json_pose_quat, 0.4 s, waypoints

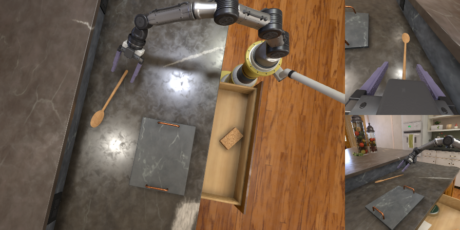R 602 -267 1000, 72 27 -64, 43 -89 11, 80. Camera 600 92 1945, -7 -10 -99, -82 57 0
{"arm": {"position": [0.602, -0.267, 1.000], "rotation": [0.047, -0.878, -0.225, -0.420], "gripper": 0.080}}

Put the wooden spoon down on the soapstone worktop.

{"arm": {"position": [0.568, -0.257, 1.045], "rotation": [0.049, -0.878, -0.225, -0.420]}}
